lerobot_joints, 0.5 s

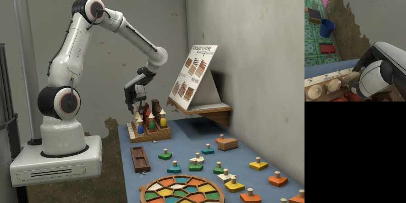R joints -40 22 102 20 78 -138, 358 428 107, 0 1 -100, -70 71 1, 13, tips 21 42 176, 22 89 178, 9 64 89, -15 61 79, -31 59 72. Torso joints 461. Base. Camera 248 -1261 433, 11 98 -17, 99 -12 -8
{"j1.pos": -40.2, "j2.pos": 22.2, "j3.pos": 101.7, "j4.pos": 19.7, "j5.pos": 77.9, "j6.pos": -137.6, "grip.pos": 9, "thumb_x.pos": 21.4, "thumb_y.pos": 42.3, "thumb_z.pos": 176.0, "index_x.pos": 22.0, "index_y.pos": 88.6, "index_z.pos": 177.7, "middle_x.pos": 9.4, "middle_y.pos": 63.8, "middle_z.pos": 89.2, "ring_x.pos": -14.7, "ring_y.pos": 61.1, "ring_z.pos": 79.4, "little_x.pos": -31.1, "little_y.pos": 59.2, "little_z.pos": 71.9, "t1.pos": 460.9, "forward.pos": 0.0, "left.pos": 0.0, "turn_left.pos": 0.0}

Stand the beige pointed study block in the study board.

{"j1.pos": -40.0, "j2.pos": 21.9, "j3.pos": 102.3, "j4.pos": 20.2, "j5.pos": 77.4, "j6.pos": -138.0, "grip.pos": 0, "thumb_x.pos": 23.2, "thumb_y.pos": 61.5, "thumb_z.pos": 170.4, "index_x.pos": 24.9, "index_y.pos": 69.4, "index_z.pos": 171.7, "middle_x.pos": 9.3, "middle_y.pos": 63.8, "middle_z.pos": 89.1, "ring_x.pos": -14.7, "ring_y.pos": 60.9, "ring_z.pos": 79.4, "little_x.pos": -30.3, "little_y.pos": 58.9, "little_z.pos": 72.7, "t1.pos": 460.9, "forward.pos": -0.1, "left.pos": 0.0, "turn_left.pos": 0.0}
